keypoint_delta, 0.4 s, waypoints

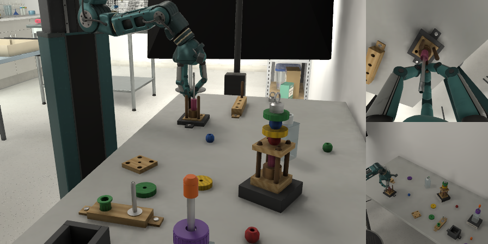R 16 285 1097, 0 100 1, -98 0 19, 4, tips 0 -10 152, 8 5 152, -10 6 152. Base. Camera 372, 0 33 94, 100 1 0

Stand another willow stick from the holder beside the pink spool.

R500502500505501499496501501t500498500i501501500m499501500 B500500500
